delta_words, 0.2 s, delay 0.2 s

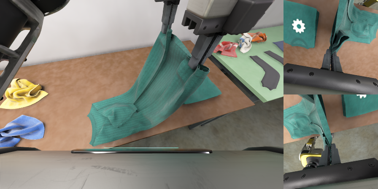R 131 149 185, 0 100 -6, 96 1 26, 6. L 82 151 356, 0 100 0, -96 0 -27, 4. Base. Head 0 58. Camera 1338, 0 85 53, 100 0 0

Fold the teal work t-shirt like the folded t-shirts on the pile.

R left 1 up 7 away 1 tipaway 0 open 1 L left 1 up 7 tipaway 0 close 4 E499500
